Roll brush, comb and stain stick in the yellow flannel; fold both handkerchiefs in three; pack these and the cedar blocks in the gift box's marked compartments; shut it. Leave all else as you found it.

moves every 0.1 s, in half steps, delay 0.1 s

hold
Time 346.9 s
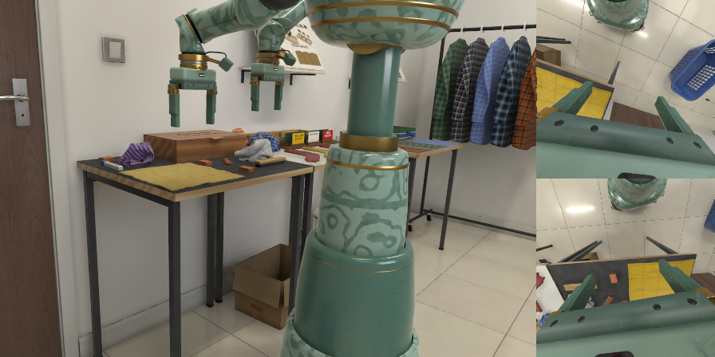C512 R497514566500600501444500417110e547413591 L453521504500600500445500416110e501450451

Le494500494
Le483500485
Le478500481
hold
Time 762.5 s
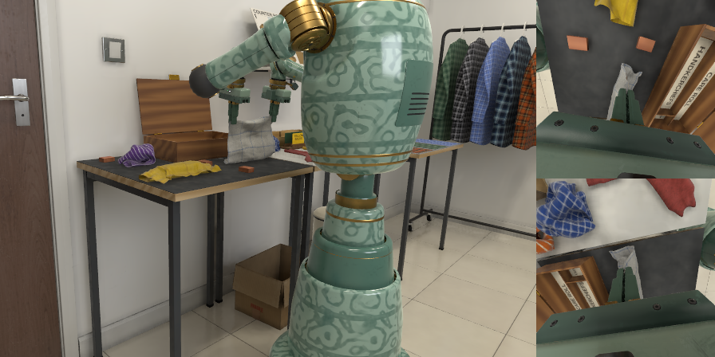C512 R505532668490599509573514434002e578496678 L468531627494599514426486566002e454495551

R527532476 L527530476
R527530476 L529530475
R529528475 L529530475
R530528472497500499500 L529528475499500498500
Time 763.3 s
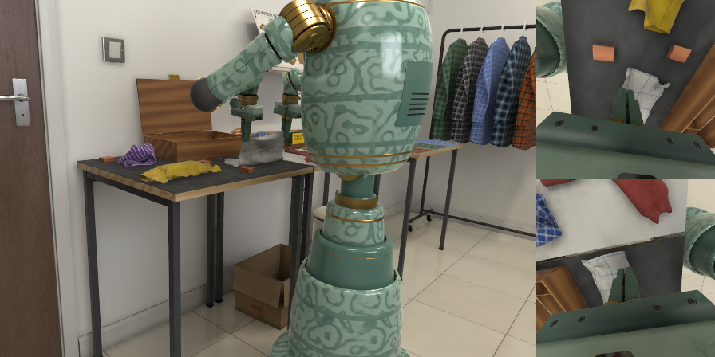C512 R517546656491599508574512433002e589506675 L481545615496599513426488566002e457504543

R531522471498500497500 L531522471498500497500
R533520470497500495500 L533520470497500495500
R533516470495500496500 L533518470495500496500
R531512474495500496500 L531512474495500496500
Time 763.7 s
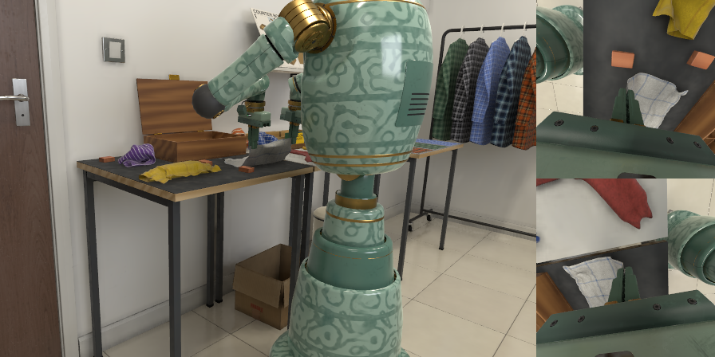C512 R525550650494600506574509433002e593508674 L488550609498599511425491566002e459508539

R525508480 L525508480
R518506484498500497500 L518506484498502497500
R510504489498500497500 L511504488
R504502495 L504500495499500498500
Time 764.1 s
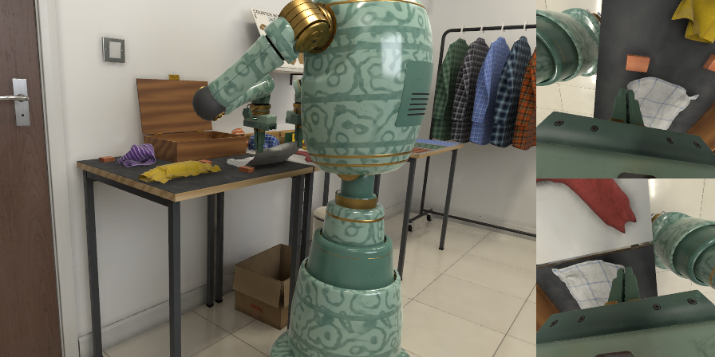C512 R529552646496600504574505433002e597508674 L493552605500600509426494567002e459509537

hold
L500500500
hold
R498500501499500498500 L498500501499500498500
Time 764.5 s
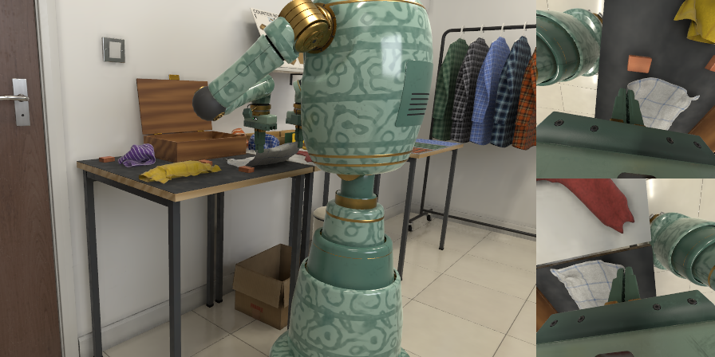C512 R530553645497600504574505433002e597509673 L493552605501600509426495567002e459509537

R494502506495500496500 L495502503495500496500
R489504509493500493500 L489504509493500493500
R482506513491500489500 L484506515491500489500
R480508517487500487500e470498498 L480506517489500486500
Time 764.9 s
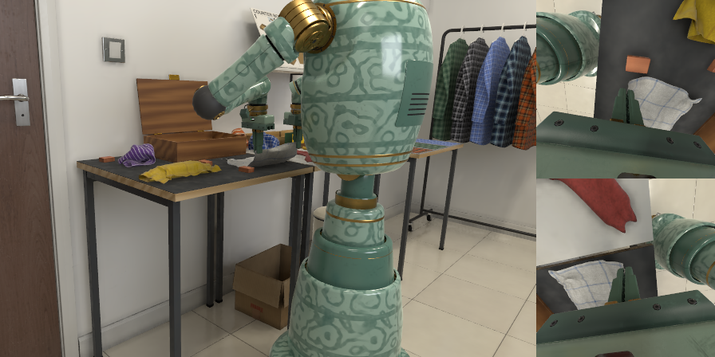C512 R528553647501600499574499433002e595508674 L491553606505600504426501567002e459509538

R482506516485500484500e468496499 L480506517485500484500
R484506515484500482500 L482506516485502484500
R482504516484500482500 L482506516485502484500
R482506516484500482500 L482506516484500482500
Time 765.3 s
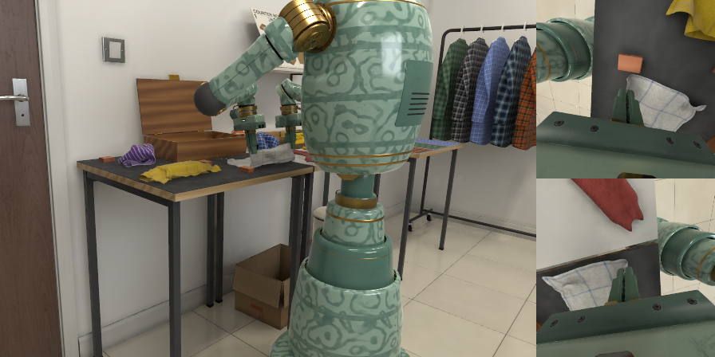C512 R524555651514598488573481435002e587507674 L487554610518598493427518566002e459507543

R484508515484500482500 L484506515484500482500
R485508514485500484500 L484508512484500482500
R485508514485500484500 L484510512484502482500
R485510514484500482500 L485512514484502482500
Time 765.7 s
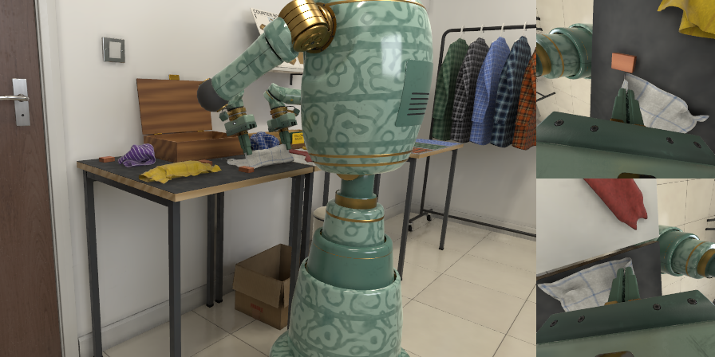C512 R520557654528593476569463438002e578504673 L483556613532593481432537563002e460504550

R486514511484500482500 L487514513482500483500
R486516511484500482500 L488516510483500485500
R489516512485500484500 L488516510485500484500
R490518511486500485500 L489516509488500484500
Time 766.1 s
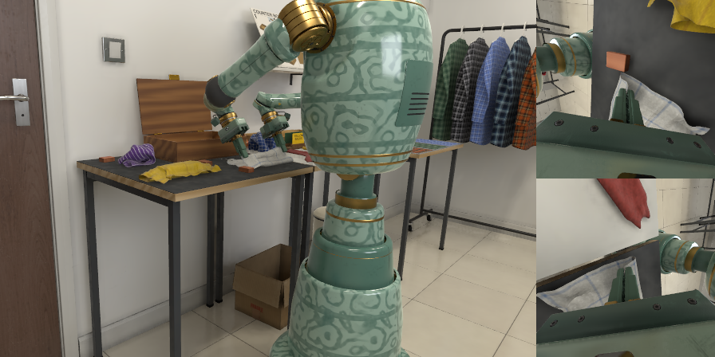C512 R517560657541584464563445445002e567502670 L480560616544584469439554558002e464501561

R491518508491500489500 L491518508491500489500
R493516504495500492500 L493516504493500493500
R498512504497500495500 L497512502495500496500
R499508503 L497508499497502499500
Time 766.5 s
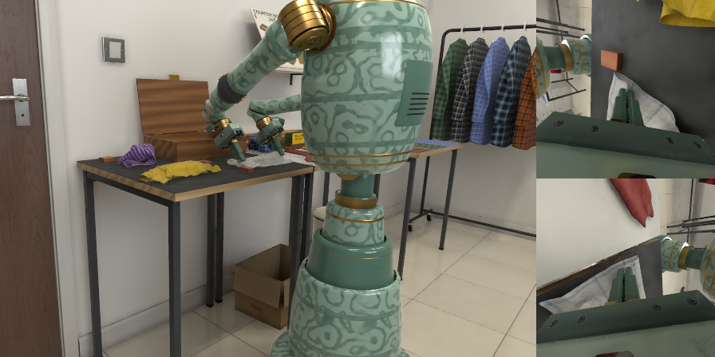C512 R515564658548577458558436449002e557501665 L478563618552577463444563554002e472499572

L499504498
hold
R500498500499500498500
hold
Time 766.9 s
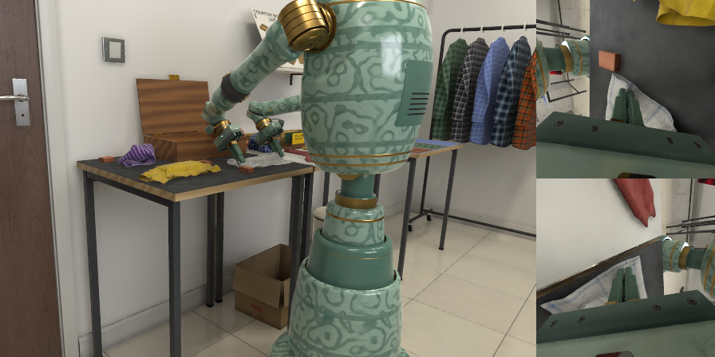C512 R515565658548577458557436449002e556501663 L478564618551577462445564554002e474498575

hold
hold
R502500499500500500510 L500498500499500498510
R502500499500500500508 L500498500499500498508
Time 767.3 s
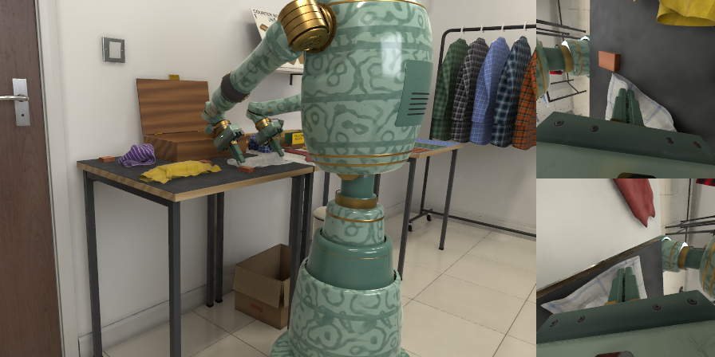C512 R515565659548576457557435449002e555501663 L478564617552577462445564553002e474498574

hold
hold
R500498500 L500500500501500502500
R497498502502500503500 L499498503502500503500
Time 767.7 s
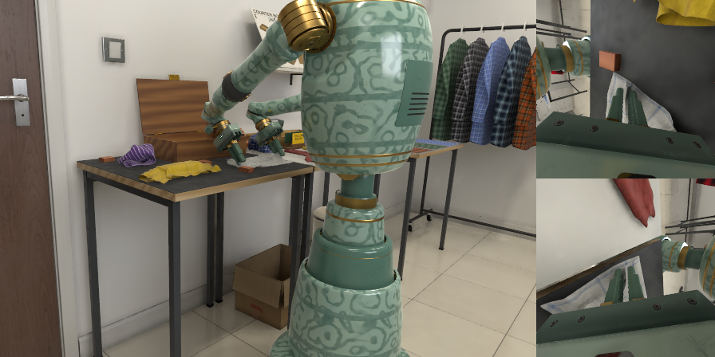C512 R515565659548576457557435449009e555501663 L478564618552576462445564553010e475497576

R493498504506500506500 L494498506504498507500
R491498508508500509500 L489500509508498509500
R487500513513500513500 L486500511513500513500
R482500516516502518500 L484500515516500518500
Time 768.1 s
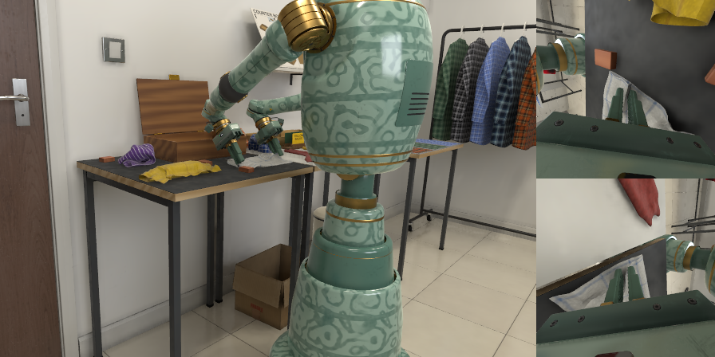C512 R513565660544581461560441446009e556501664 L476564619548581466441558556010e473498573

R480500517517502520500 L480502517517498520500
R480500517517500520500 L480502517519498519500
R482496516518500522500e526514507 L480496517519500519500
R482486516518500522500 L481486519519500519500
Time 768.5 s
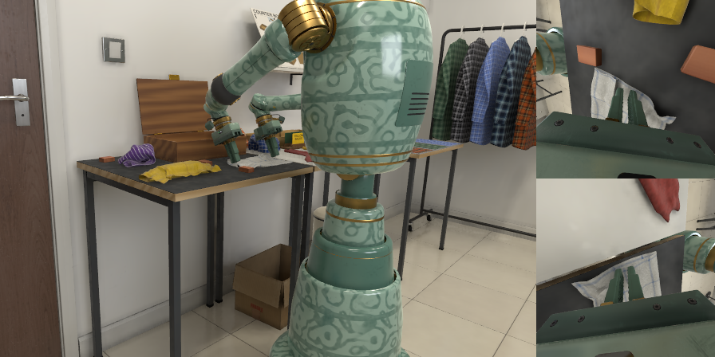C512 R509565664531591472568458439009e561502667 L472564623535591478433541562010e468500567

R485486514515500516500 L485484514515498516500
R492492505
L498498501501500502500
hold
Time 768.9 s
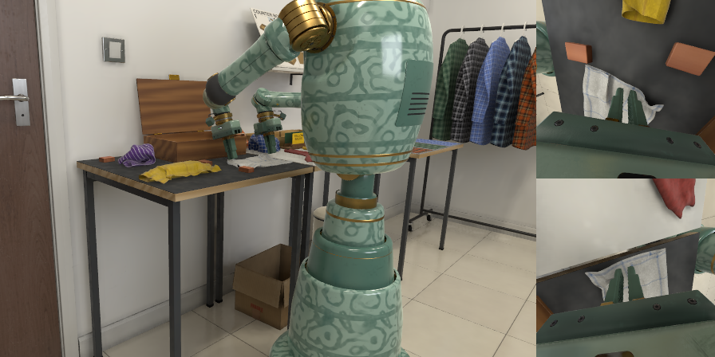C512 R506563666522596480571470436009e565504668 L469562625526595486429529564010e464500562

hold
R498492504502494503523 L497492502504506502523
R494484509505486508500 L492486505509514506500
R489478512507478515500 L488478510511522510500
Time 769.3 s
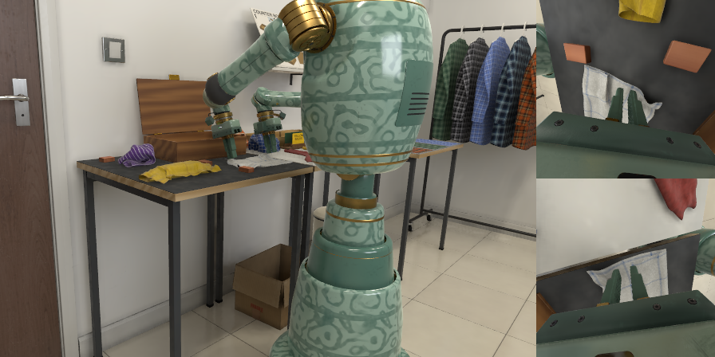C512 R505562667521596482574472438031e566504668 L468561626524596487431527568024e464500562

R484474512506472517500 L485472514513528513500
R484476512505468516500 L486476516515532512500
R486480511506466513500 L490482514514532510500
R490488506506466510500 L495488510508534509500
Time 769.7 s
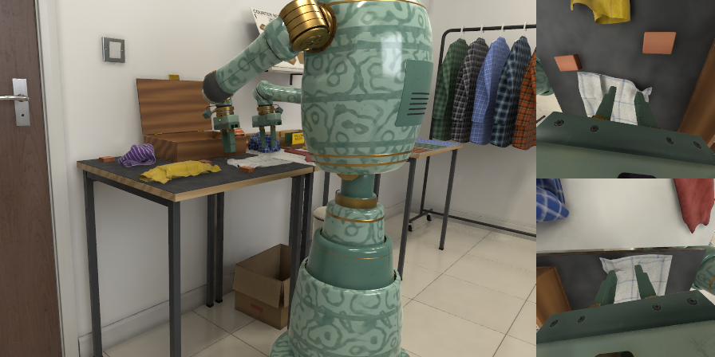C512 R502557670512599490588484456032e567503670 L465556629514599492446514583033e462498561

R493492504505466508500 L497492507504536507500
R495496503504464507500 L499496506504536507500
R497496502505464504500 L498496504506536506500
R496496500505464504500 L498496504505536504500
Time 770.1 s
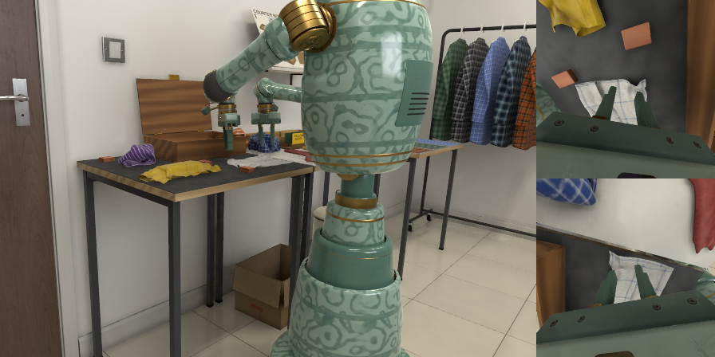C512 R500555671508600497598491481032e568503670 L465554631506600494470508595033e463498562

R496496500505464504500 L499496506503534505500
R495496503505464504500 L500496507504536507500
R495496503503464505500 L499496506504536507500
R496496500504464507500 L499496506504536507500
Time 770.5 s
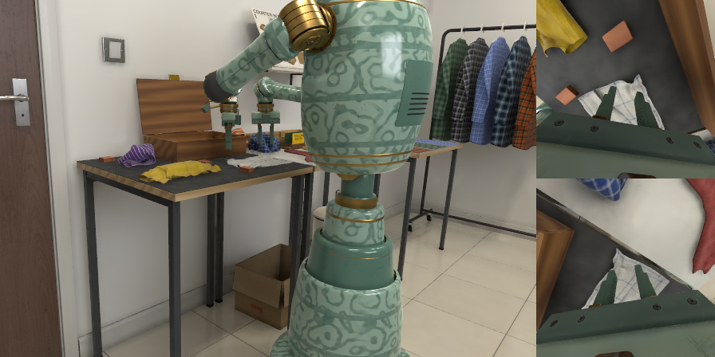C512 R499554672506600502599494508032e568504670 L464554632500600496498504600033e463498562

R494496499506466506500 L499496506504534507500
R494496502506466506500 L500498507506534506500
R494498502505464504500 L500498507505536504500e504510495
R494498502503464505500 L500496507503536505500
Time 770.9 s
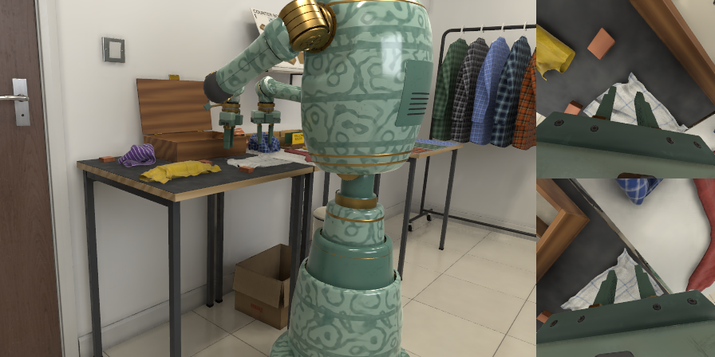C512 R498554672500600506594498535032e570505670 L464553634495600500525501597033e463499562

R494496502503464505500 L500496507504536507500
R496496500505464504500 L500496507506536506500
R496498500506466506500 L500496507506534506500
R494498499503470505500 L500496507503530505500
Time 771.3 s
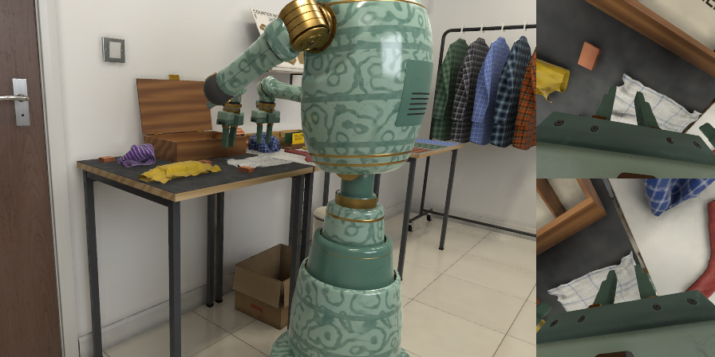C512 R496553672495599509580499560032e571505670 L463553636492600505551500586033e463500561

R494496499502474503500e505508497 L500498504503526505500
R496496500502480503500 L500498504502520503500
R497498499502486503500 L499498503501514502500
hold
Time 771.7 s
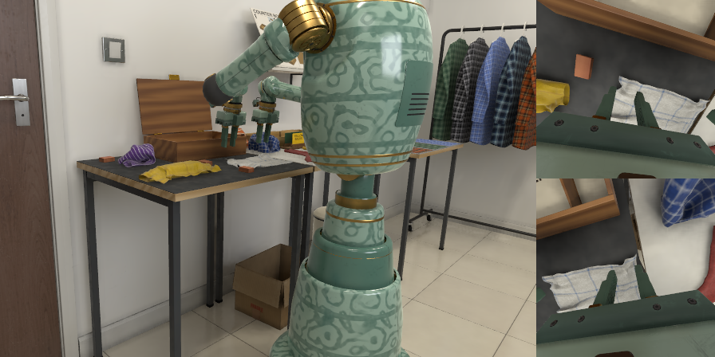C512 R495553672490599509568500573032e573507670 L463552637490599509566500576033e463500560

R502498499500498500500 L502498499501502502500
hold
hold
R500502500 L506500494499500498500
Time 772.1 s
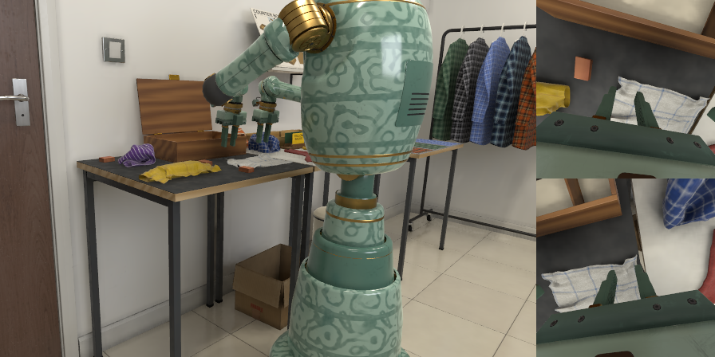C512 R495553672490599509567500575032e573507670 L463552637489599510567500574033e463500560

R500506500499500498500 L513502487
R499508498 L521502480498500497500
R499510498498500497500 L525502475
R500512500 L528502473498500497500
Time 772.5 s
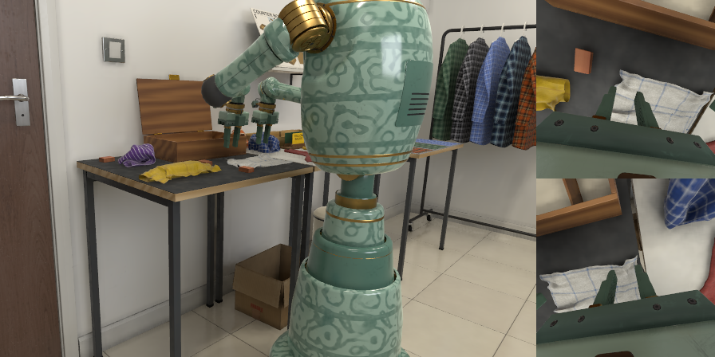C512 R495554672491599509567500575032e572507669 L467552634491599509567500574033e462501558

R500510500496500498500 L530502472496500498500
R500512500 L528502473495500496500
R497510499498500497500 L528502473
R499512498498500497500 L528504473498500497500
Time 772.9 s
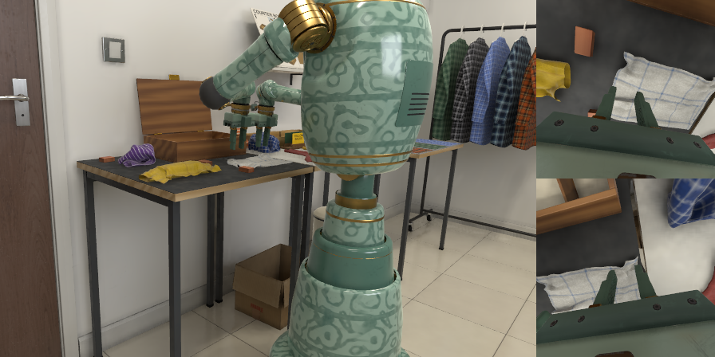C512 R495557673493600506567500575032e571507669 L473553628493600506567500574033e461503554

R499510498499500498500 L528504473497500495500
R500510500498500497500 L526506474
R500512500 L526512474496500498500
R500512500496500498500 L525514472496498498500
